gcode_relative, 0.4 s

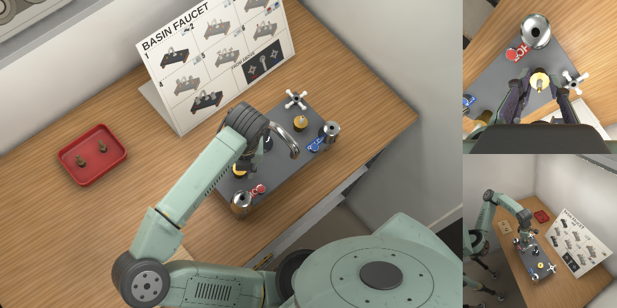R 531 -87 117, 0 0 -100, 64 77 0, 34. Base. Camera 222 269 1328, 27 -28 -92, -64 -77 5

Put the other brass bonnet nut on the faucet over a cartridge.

G91 G1 X0.2 Y0.0 Z-1.1 A0.0 B-0.1 C-39.2 S24.2
